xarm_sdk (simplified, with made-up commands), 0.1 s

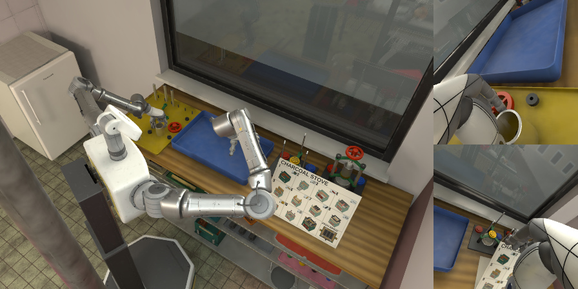R 533 -177 1255, 0 0 -100, 100 0 0, 104, tips 9 -10 133, 25 112 135, 6 113 135, -11 113 131. L 464 535 846, 0 0 -100, -90 43 0, 32, tips 13 -14 134, 17 -77 135, 7 -47 79, -11 -43 71. Base. Camera -148 -971 2407, 38 55 -74, 82 -58 -1
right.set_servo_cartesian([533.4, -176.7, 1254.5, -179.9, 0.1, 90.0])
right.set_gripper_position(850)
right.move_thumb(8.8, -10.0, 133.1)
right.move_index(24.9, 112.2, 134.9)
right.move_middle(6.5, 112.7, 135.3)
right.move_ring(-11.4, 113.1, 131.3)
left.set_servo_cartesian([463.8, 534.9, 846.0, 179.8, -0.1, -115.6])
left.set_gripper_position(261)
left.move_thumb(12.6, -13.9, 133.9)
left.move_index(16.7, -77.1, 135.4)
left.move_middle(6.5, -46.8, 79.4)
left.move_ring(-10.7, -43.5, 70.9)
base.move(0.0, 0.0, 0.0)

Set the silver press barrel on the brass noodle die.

right.set_servo_cartesian([533.3, -176.6, 1254.7, -179.9, 0.1, 90.0])
right.move_thumb(8.8, -9.9, 133.1)
right.move_middle(6.5, 112.7, 135.4)
right.move_ring(-11.4, 113.0, 131.4)
left.set_servo_cartesian([463.6, 535.0, 846.2, 179.9, -0.1, -115.6])
left.set_gripper_position(118)
left.move_thumb(14.6, -39.9, 129.5)
left.move_index(18.5, -58.9, 129.9)
left.move_middle(6.5, -46.7, 76.4)
left.move_ring(-10.7, -43.5, 68.0)
base.move(0.0, 0.1, 0.0)
